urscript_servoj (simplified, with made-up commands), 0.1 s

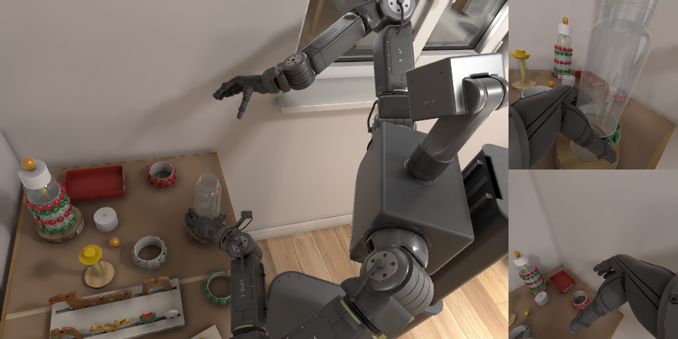R joints -19 133 25 134 -126 38 -30, 501 -169 341, 39 59 -71, 83 -56 0, 81, tips 13 -10 103, 18 89 104, 3 90 105, -11 90 102, -24 88 86. L joints 40 41 -77 117 -11 -46 131, 486 4 74, 27 -77 -58, -96 -25 -11, 81, tips 13 11 103, 17 -89 104, 3 -90 105, -10 -91 102, -23 -85 87. Torso joints 676. Base. Camera 321 537 915, 7 -66 -74, -96 -26 14
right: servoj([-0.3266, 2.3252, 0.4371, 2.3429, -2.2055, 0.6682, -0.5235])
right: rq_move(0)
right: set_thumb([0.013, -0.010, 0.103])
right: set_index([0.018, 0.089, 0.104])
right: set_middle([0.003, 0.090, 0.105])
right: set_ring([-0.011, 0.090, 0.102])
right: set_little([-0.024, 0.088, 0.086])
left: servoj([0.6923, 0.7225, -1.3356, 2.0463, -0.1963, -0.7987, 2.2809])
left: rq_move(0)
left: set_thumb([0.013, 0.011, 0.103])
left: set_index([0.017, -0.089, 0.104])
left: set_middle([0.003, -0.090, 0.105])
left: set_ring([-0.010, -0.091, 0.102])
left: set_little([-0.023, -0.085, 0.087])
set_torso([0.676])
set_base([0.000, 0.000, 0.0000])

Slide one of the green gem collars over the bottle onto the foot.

right: servoj([-0.3292, 2.3241, 0.4369, 2.3421, -2.2083, 0.6680, -0.5228])
left: servoj([0.6447, 0.6991, -1.3375, 1.9769, -0.2703, -0.7504, 2.3149])
left: rq_move(22)
left: set_thumb([0.011, 0.004, 0.105])
left: set_index([0.017, -0.086, 0.105])
left: set_middle([0.004, -0.088, 0.104])
left: set_ring([-0.011, -0.090, 0.102])
set_base([0.000, 0.000, -0.0002])
